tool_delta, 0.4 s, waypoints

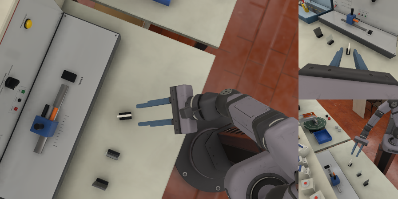R -17 874 22, -80 59 -9, -10 1 99, 42. Camera 970, 0 100 8, 100 0 0

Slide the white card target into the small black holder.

R516504526
